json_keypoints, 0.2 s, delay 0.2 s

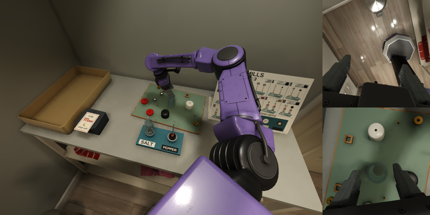R 499 -501 131, -28 -32 -91, -75 67 0, 61. L 364 434 458, 0 0 -100, 0 -100 0, 94. Base. Head -43 50. Camera 106 -53 683, 47 -45 -76, -69 -73 0
{"right": {"points": [533.0, -462.9, 239.4, 529.6, -527.9, 130.7, 469.0, -473.8, 130.6]}, "left": {"points": [363.6, 433.8, 577.9, 363.6, 376.8, 457.9, 363.6, 490.8, 457.9]}, "base": [0.0, 0.0, 0.000], "head": [-0.755, 0.864]}

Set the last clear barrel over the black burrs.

{"right": {"points": [534.2, -462.3, 201.0, 530.9, -527.4, 92.3, 470.3, -473.2, 92.1]}, "left": {"points": [363.7, 434.0, 577.7, 363.7, 377.0, 457.7, 363.7, 491.0, 457.7]}, "base": [-0.1, 0.0, 0.000]}
